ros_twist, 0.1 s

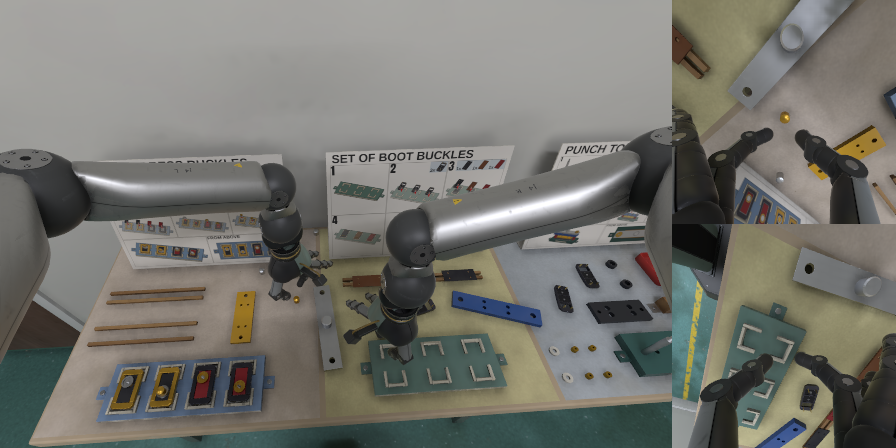R 373 -118 80, 1 1 -100, 89 46 1, 24, tips 0 -22 145, 23 102 129, 0 20 146, -23 98 133. L 517 74 58, 1 0 -100, -72 69 0, 24, tips 0 22 145, 23 -101 131, 0 -20 147, -23 -100 131. Base. Head -3 49. Camera 134 -5 716, 66 -3 -75, -5 -100 0

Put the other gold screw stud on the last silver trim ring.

right_twist: {linear: {x: 0.000, y: 0.000, z: 0.000}, angular: {x: 0.00, y: 0.00, z: 0.00}}
right_gripper: {position: 0.024}
right_thumb: {thumb_x: 0.000, thumb_y: 0.000, thumb_z: 0.000}
right_index: {index_x: 0.000, index_y: 0.000, index_z: 0.000}
right_middle: {middle_x: 0.000, middle_y: 0.000, middle_z: 0.000}
right_ring: {ring_x: 0.000, ring_y: 0.000, ring_z: 0.000}
left_twist: {linear: {x: -0.012, y: -0.014, z: -0.118}, angular: {x: 0.00, y: 0.00, z: 0.00}}
left_gripper: {position: 0.024}
left_thumb: {thumb_x: 0.000, thumb_y: 0.000, thumb_z: 0.000}
left_index: {index_x: 0.000, index_y: 0.000, index_z: 0.000}
left_middle: {middle_x: 0.000, middle_y: 0.000, middle_z: 0.000}
left_ring: {ring_x: 0.000, ring_y: 0.000, ring_z: 0.000}
cmd_vel: {linear: {x: 0.000, y: 0.000}, angular: {z: 0.00}}
head: {pan: 0.00, tilt: 0.00}
